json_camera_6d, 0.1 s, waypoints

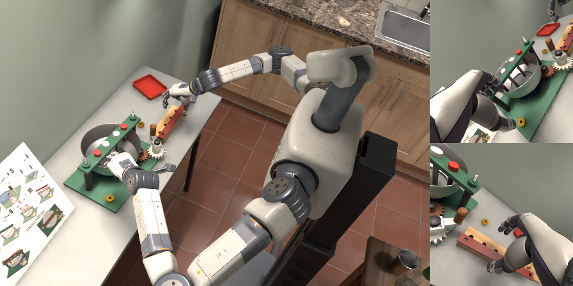R -156 -136 1538, -21 64 74, -90 -43 11, 68, tips 15 5 126, 23 87 126, 6 89 126, -10 40 66, -21 39 60. L -293 97 1249, -32 43 85, 47 85 -25, 68, tips 15 -4 125, 21 -86 126, 4 -89 126, -13 -87 121, -28 -85 110. Base. Camera 1227, 17 -65 -74
{"right": {"position": [-0.156, -0.136, 1.538], "rotation": [-0.390, 0.641, -0.661, -0.896, -0.430, 0.111], "gripper": 0.068, "thumb": [0.015, 0.005, 0.126], "index": [0.023, 0.087, 0.126], "middle": [0.006, 0.089, 0.126], "ring": [-0.010, 0.040, 0.066], "little": [-0.021, 0.039, 0.060]}, "left": {"position": [-0.293, 0.097, 1.249], "rotation": [0.825, -0.316, 0.468, 0.467, 0.848, -0.251], "gripper": 0.068, "thumb": [0.015, -0.004, 0.125], "index": [0.021, -0.086, 0.126], "middle": [0.004, -0.089, 0.126], "ring": [-0.013, -0.087, 0.121], "little": [-0.028, -0.085, 0.110]}, "base": [0.000, 0.000, 0.000]}

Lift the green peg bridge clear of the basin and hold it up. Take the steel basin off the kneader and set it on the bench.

{"right": {"position": [-0.177, -0.111, 1.490], "rotation": [-0.376, 0.649, -0.662, -0.903, -0.416, 0.105], "gripper": 0.065, "thumb": [0.015, 0.008, 0.125], "index": [0.023, 0.085, 0.126], "middle": [0.006, 0.084, 0.125], "ring": [-0.010, 0.041, 0.065], "little": [-0.021, 0.039, 0.060]}, "left": {"position": [-0.295, 0.089, 1.265], "rotation": [0.835, -0.301, 0.462, 0.440, 0.868, -0.230], "gripper": 0.054, "thumb": [0.015, -0.010, 0.124], "index": [0.021, -0.075, 0.126], "middle": [0.004, -0.077, 0.126], "ring": [-0.013, -0.075, 0.121], "little": [-0.028, -0.076, 0.109]}, "base": [0.000, 0.000, 0.000]}
